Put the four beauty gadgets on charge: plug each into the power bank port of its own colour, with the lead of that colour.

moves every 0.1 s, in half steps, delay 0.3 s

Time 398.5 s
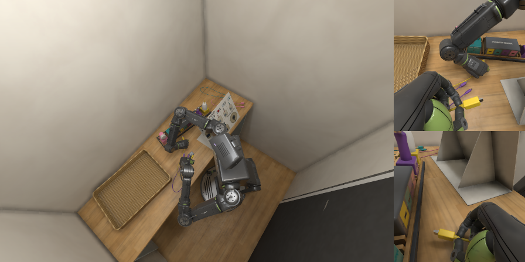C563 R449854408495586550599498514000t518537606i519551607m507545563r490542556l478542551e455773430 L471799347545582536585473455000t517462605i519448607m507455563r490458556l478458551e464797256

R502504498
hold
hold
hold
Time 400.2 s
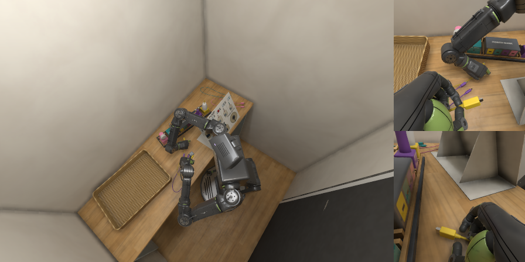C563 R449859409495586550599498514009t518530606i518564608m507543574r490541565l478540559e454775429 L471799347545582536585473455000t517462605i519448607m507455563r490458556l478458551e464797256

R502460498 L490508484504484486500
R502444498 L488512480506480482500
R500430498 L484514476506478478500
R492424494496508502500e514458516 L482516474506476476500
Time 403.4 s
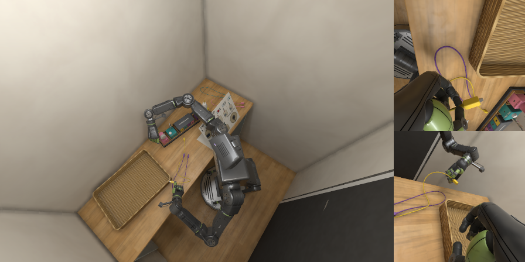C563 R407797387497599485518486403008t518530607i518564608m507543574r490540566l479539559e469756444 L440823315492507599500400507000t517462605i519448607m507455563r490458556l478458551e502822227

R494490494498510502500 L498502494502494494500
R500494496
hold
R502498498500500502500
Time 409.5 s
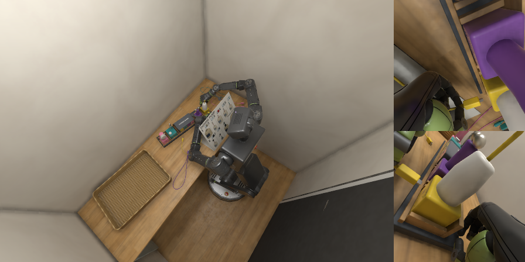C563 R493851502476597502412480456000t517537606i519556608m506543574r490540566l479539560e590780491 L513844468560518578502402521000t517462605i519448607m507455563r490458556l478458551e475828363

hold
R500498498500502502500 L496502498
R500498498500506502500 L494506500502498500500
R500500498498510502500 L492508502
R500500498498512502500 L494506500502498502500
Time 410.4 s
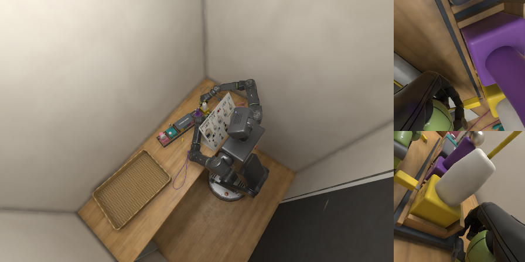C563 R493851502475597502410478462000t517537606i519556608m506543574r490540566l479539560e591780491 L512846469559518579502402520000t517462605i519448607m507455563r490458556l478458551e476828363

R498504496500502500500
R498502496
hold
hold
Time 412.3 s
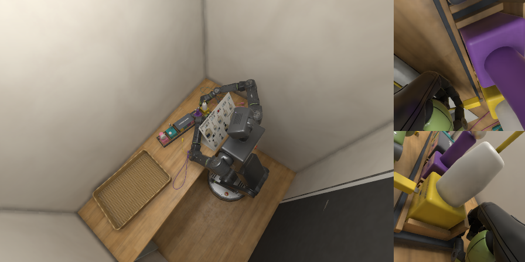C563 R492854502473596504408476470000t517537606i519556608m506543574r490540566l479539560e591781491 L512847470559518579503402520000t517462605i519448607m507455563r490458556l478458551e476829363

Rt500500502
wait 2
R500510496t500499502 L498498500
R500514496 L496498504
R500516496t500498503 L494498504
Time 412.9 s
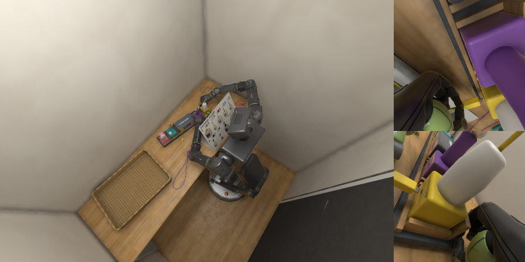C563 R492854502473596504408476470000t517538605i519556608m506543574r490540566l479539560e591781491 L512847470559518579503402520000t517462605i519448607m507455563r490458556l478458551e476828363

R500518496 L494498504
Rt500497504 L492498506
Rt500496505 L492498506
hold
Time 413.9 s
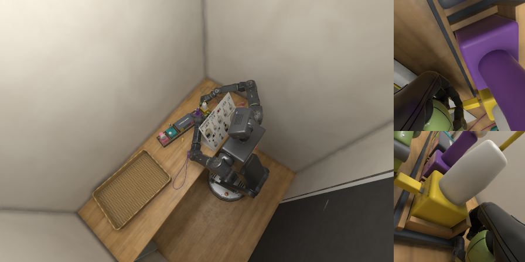C563 R492854502473596505408476470000t518539605i519556608m506543574r490540566l479539560e591782491 L511847471559518579503402520000t516462605i519448607m507455563r490458556l478458551e476828364

R500530494t500492507 L488498512
L484498512
R498530494t500490508 L482496514
L482496516
Rt501489508
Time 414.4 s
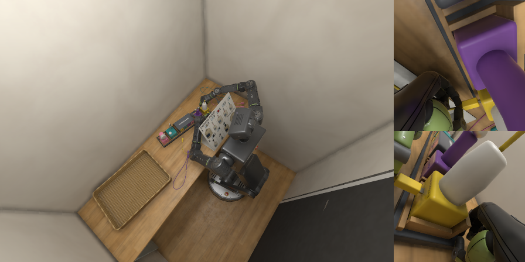C563 R492854502473596505408475470000t517540605i519556608m506543574r490540566l479539560e591782491 L511847472559518579503402520000t515462605i519448607m507455563r490458556l478458551e477827365

hold
Rt501488508 L484498512502498500500
hold
Rt501488508 L482496512
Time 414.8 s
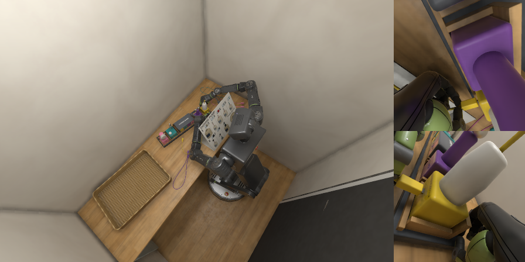C563 R492854502473596505408475470000t517540605i519556608m506543574r490540566l479539560e591782491 L511847472559518579503402521000t515462605i519448608m507455563r490458556l478458551e477827366

R500534496t502488508 L482496514
Rt502487508 L480496518
R500536494 L478496518
R500536494 L476494518
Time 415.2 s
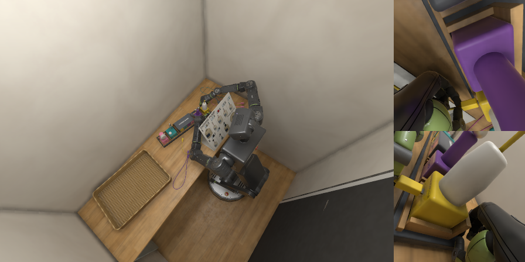C563 R492854502473596505408475470000t517539605i519556608m506543574r490540566l479539560e591782491 L511847472559518579502402520000t514462605i519448608m507455563r490458556l478458551e477827366

Rt501487508 L480496516
hold
hold
hold
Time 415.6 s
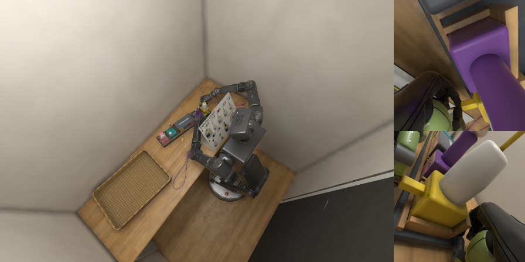C563 R492854502473596505408475470000t518539604i519556608m506543574r490540566l479539560e591783491 L510847473559518579502402520000t514461605i519447608m507455563r490458556l478458551e477827366

L484496512
Rt502488508 L488496508
R500530496 L492498506
R500522496t502488508 L496498502
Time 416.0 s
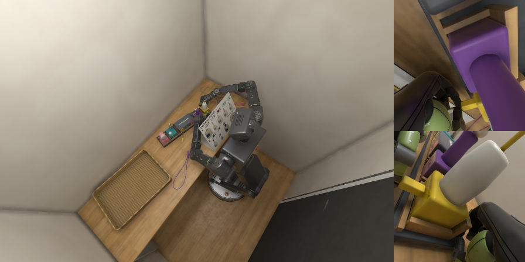C563 R492854502473596505408475470000t517538604i519556608m506543574r490540566l479539560e590783491 L510847473559518579502402520000t514461605i519447608m507455563r490458556l478458551e477827367

R500516494t501495503i501496498m500500499r500500499l500500499 L498498498
R500512494t501504499i502491495m500500497r500500497l500500497 L500498496e492498496
Rt501511495i503488492m500500497l501500497 Le494496498
Rt501511496i502491495m500500497r500500497l501501497
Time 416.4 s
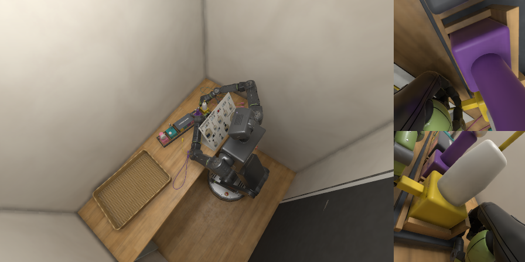C563 R492854502473596505408476470000t518537604i519556608m506543574r490540566l479539560e590782491 L510847473558518580502402520000t515462605i519447608m507455563r490458556l478458551e477827366

Rt499499503i499506503m500500502r500500502l500500502
Rr500500502l500500502
R498508494t499498503l500499502 L500498496
R498504494t500497504m500500502r500500502l500500501 L502496494
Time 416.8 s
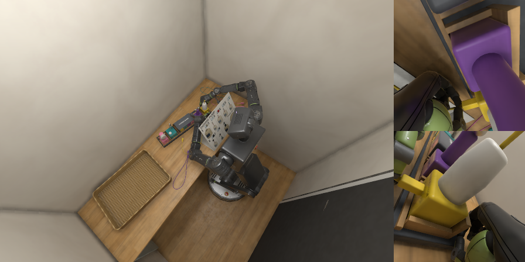C563 R492855502474596505408476470000t518539603i520551605m507543571r490540562l479540556e591782491 L510847472558518579502402520000t515462605i519448608m507455563r490458556l478458551e476827365

R498502496t500497505l500500501 L506496490
Rt500497505
hold
Rt499498504
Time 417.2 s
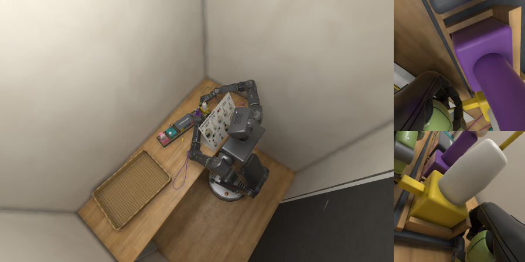C563 R492854502473596504408476470000t518538604i519556608m507543574r490540566l479539559e591782491 L510847472558518579502402520000t516462605i519448608m507455563r490458556l478458551e476827365

hold
Lr500499500
R502502496 L502500498t503491495i502508494m500501502r500500502l501501501
R504494498 L500500500t502501499i500497498m500500506r500501504l501502505
R504490498t499497503 Lt502507502i499489500m500501506r500501506
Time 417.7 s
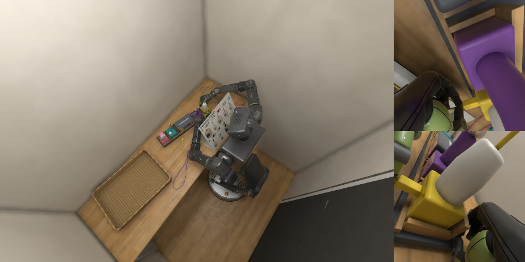C563 R492854502473596504408476470000t518538606i519557608m507543575r490540566l479539559e591781491 L511847472558518579502402520000t516462605i519448608m507455563r490458556l478458551e476827364

R504486500 Lt501509503i498489500m500501508r500501504
R502486498t500500499 L498496492t501507501i499491501l500500502
Rt500502497 L494494486t500503500i500497501r500500502
L484494478m500499502r500500503l500500502
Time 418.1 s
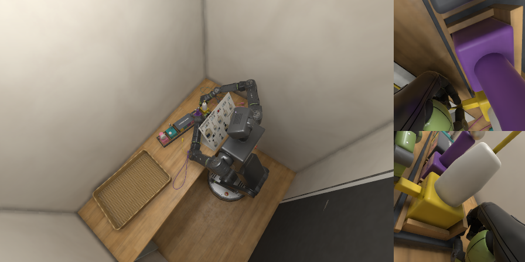C563 R492853502474596504408476470000t517536609i519557608m507543575r490540566l479539559e592781491 L510847472558518579502402520003t518466606i518441607m507456569r490459561l479460556e476827364

L474490472t500499500r500500503
L464482466
L458474462r500501501l500501501
L456464460
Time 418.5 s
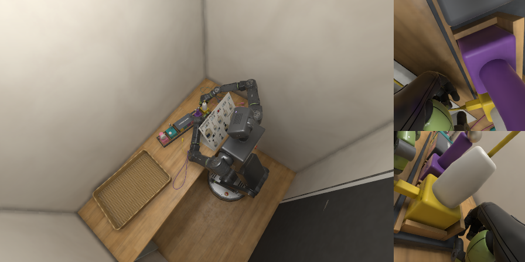C563 R492852502473596504408476470000t517537607i519557608m507543575r490540566l479539559e592780491 L508846469558518579502402520010t518471607i518435608m507456574r490459564l478460558e475828362

L454454458
L454452454l501500501e462480466
L452454448
L446460438
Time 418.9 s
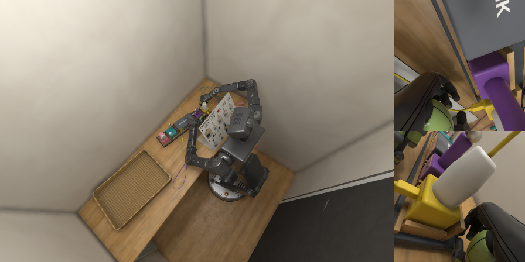C563 R492852502473596504408476470000t517537607i519557608m507543575r490540566l479539559e592780491 L499840461558518579502402520009t518470607i518435608m507456575r490460566l478461559e469827356

L442466428
L440472422500504504500
L438478420500506512500
L436484420500508524500
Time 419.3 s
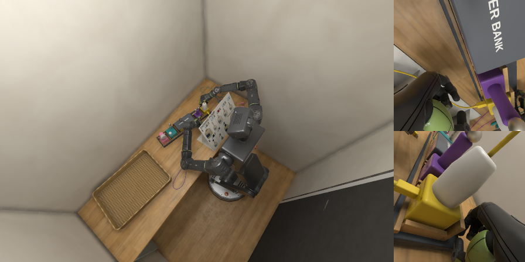C563 R492852502473596504408476470000t517537607i519557608m507543575r490540566l479539559e592780491 L488831449558518580503402520009t518470607i518435608m507456575r490460566l479461560e461823346

L438490420500512532500
L438494420498514534500
L440496422498514536500
L446498432498512536500
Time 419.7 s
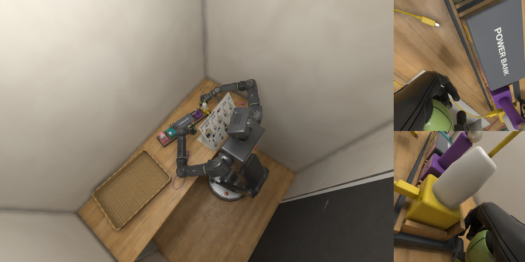C563 R492852502473596504408476470000t517537607i519557608m507543575r490540566l479539559e593780491 L474828432559525577516403520009t518470607i518435608m507456575r490460566l479461560e455819332

L454502444498512536500
L462506458498514536500
L466510468498514536500
L468512472498512536500
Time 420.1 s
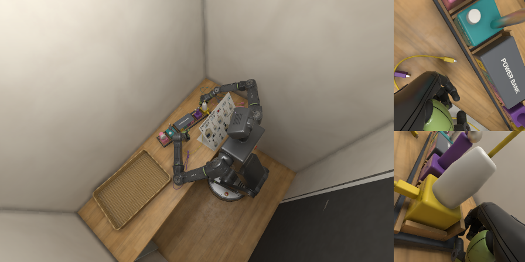C563 R492852502473596504408476470000t517537607i519557608m507543575r490540566l479539559e593780491 L462828417557542571542411518009t518470607i518435608m507456575r490460566l479461560e451813317

L470512470500512536500
L472512468500512536500
L472510470498512536500
L470510472498512536500
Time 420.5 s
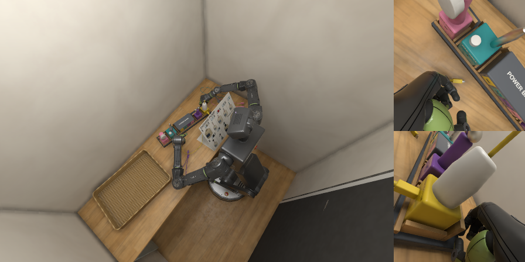C563 R492852502473596504408476470000t517537607i519557608m507543575r490540566l479539559e592780491 L454831410550557565566426514009t518470607i518435608m507456575r490460566l479461560e450809310

L472512472498514536500
L478514476498514536500
L486512482498512536500
L496512492500512536500
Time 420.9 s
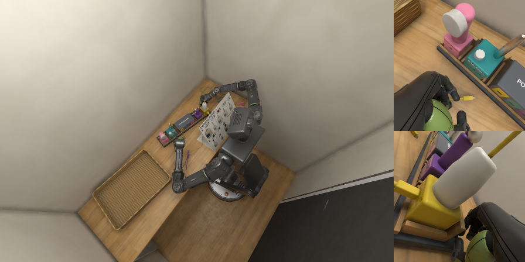C563 R492851502473596504408476470000t517537607i519557608m507543575r490540566l479539559e592780491 L447835403539570560584447507009t518470607i518435608m507456575r490460566l479461560e451807303

L502514496500512536500
L504514498498512536500e504504496
L504514500498512534500
L504512500500510530500
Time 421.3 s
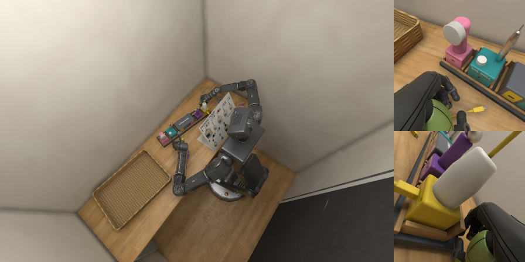C563 R492851502473596504408476470000t517537607i519557608m507543575r490540566l479539559e592780491 L444838400525579556596471499009t518470607i518435608m507456575r490460566l479461560e453806298

L506510500500508526500
L504506498500506518500
L502504498500504510500
hold
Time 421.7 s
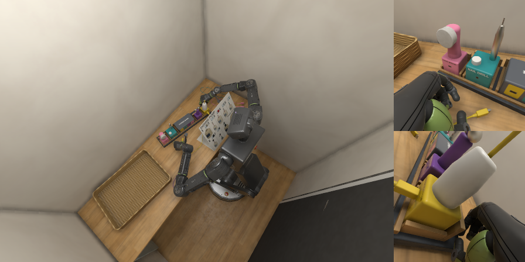C563 R492852502473596504408476470000t517537607i519557608m507543575r490540566l479539559e592780491 L444842401509584553599495491009t518470607i518435608m507456575r490460566l479461560e454808296

L502498498500500502500
hold
hold
L502506504
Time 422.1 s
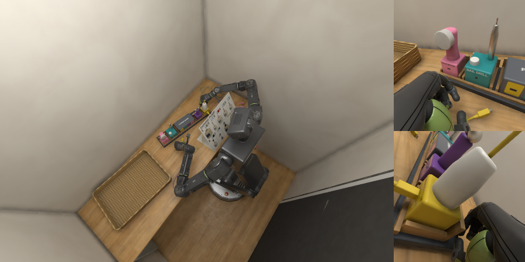C563 R492852502473596504408476470000t517537607i519557608m507543575r490540566l479539559e592780491 L444843400505585553599502488009t518470607i518435608m507456575r490460566l479461560e455809296

L504516510
L506532518
L508546526
L508552526
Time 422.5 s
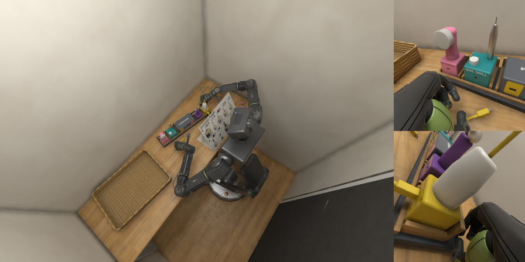C563 R492851502473596504408476470000t517537607i519557608m507543575r490540566l479539559e592780491 L445844401504585553599502488009t518470607i518435608m507456575r490460566l479461560e455809296

L506548522
L504536512
L502522506e502506508
L500512500
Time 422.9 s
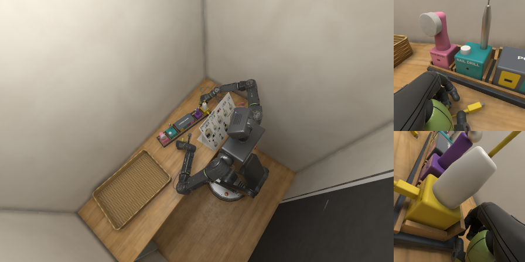C563 R492852502473596504408476470000t517537607i519557608m507543575r490540566l479539559e592780491 L446854407505585553599502489009t518470607i518435608m507456575r490460566l479461560e457816301

L502506498
hold
hold
hold
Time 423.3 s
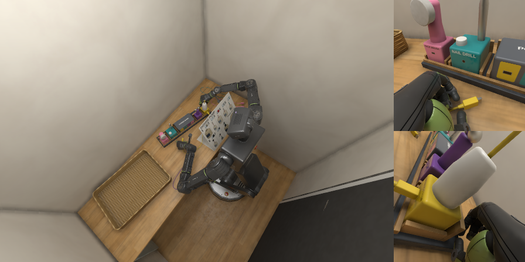C563 R492852502473596504408476470000t517537607i519557608m507543575r490540566l479539559e592780491 L446858408504585553599502489009t518470607i518435608m507456575r490460566l479461560e458818303

L498498498t499496500i500505500
L496498498
L496500498t500496500i501505500
L498504498i500506500
L500508498i500505500
L502508498t500503500i501506500
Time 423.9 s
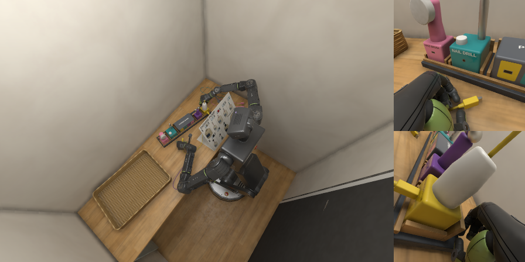C563 R492852502473596504408476470000t517537607i519557608m507543575r490540566l479539559e592780491 L446859408504585553599502489004t517467607i518439608m507456575r490460566l479461560e458818303

L502508498i501506499
L502496498t499502500i500501499
L502496498t499498500i500502499m500500498r500500499l500500499
Lm500500497r500500497l500500497
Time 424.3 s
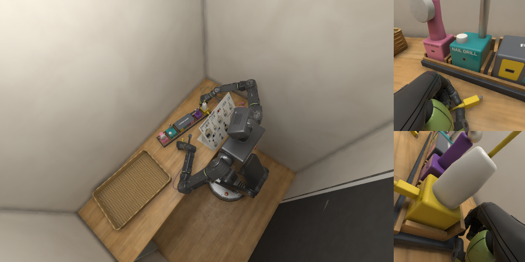C563 R492852502473596504408476470000t517537607i519557608m507543575r490540566l479539559e592780491 L445860408504585553599502489000t518465606i519445609m507456575r490460566l479461560e459819303

Lm500500497
Lt500497499i500502499m500500497r500500497l500500497
L502498498m500500497r500499498l500499498
L502500498t501492496i502508495
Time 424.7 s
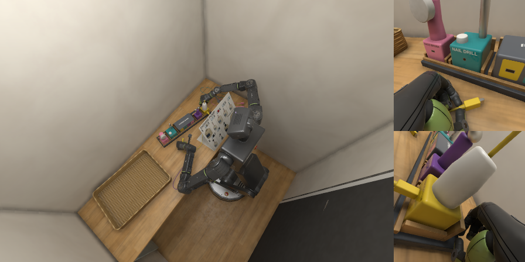C563 R492852502473596504408476470000t517537607i519557608m507543575r490540566l479539559e592780491 L445860408504585553599502489000t517465606i519448608m507456573r490460565l479461558e459819303

L502504498t502486493i503513492m500500497r500499498l500499498
Lt502485492i502514491m500500497r500500497
Lm500500497r500499497l501499498
Lm500500497r500499497l500499498
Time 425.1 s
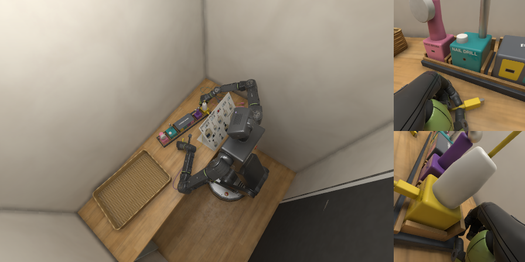C563 R492852502473596504408476470000t517537607i519557608m507543575r490540566l479539559e592780491 L445860408504585553599502489000t518464606i520448608m507456569r490459562l478460555e459819303

Lm500500497l500499498
Lm500499498r500499498l500500498
hold
L500496498
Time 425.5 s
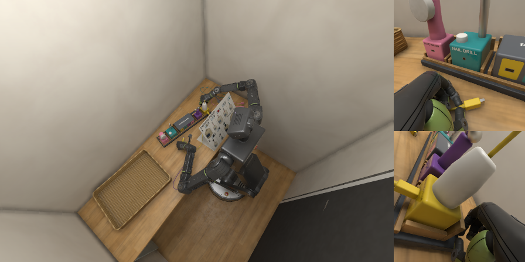C563 R492852502473596504408476470000t517537607i519557608m507543575r490540566l479539559e592780491 L446860408504585553599502489000t518463605i519449607m507456565r490458558l478459553e459819303

L500486498
L500482498
Lt502487493i503512492m500500499r499499499
Lt501491496i501508495
Lt501493497i501506496
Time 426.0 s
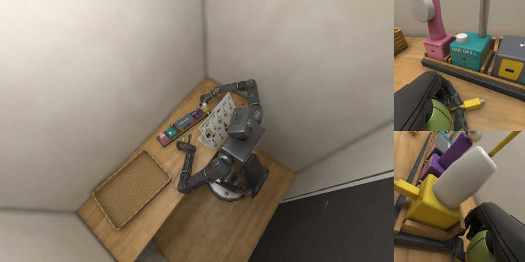C563 R492852502473596504408476470000t517537607i519557608m507543575r490540566l479539559e592780491 L446859408505585553599502489000t517463606i519449607m507455563r490458556l478458551e458819303

hold
L500498498i500507496
hold
L500494498
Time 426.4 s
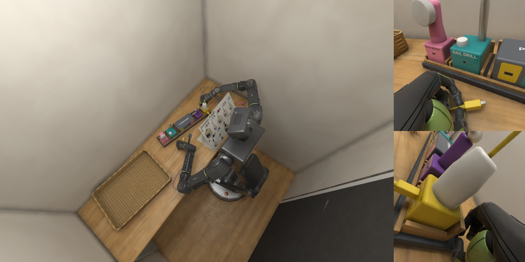C563 R492852502473596504408476470000t517537607i519557608m507543575r490540566l479539559e592780491 L445858408504585553599502489000t517464606i521449608m507455562r489457556l478458551e458818303

L502488496
L502478494
L500466494
L498450490
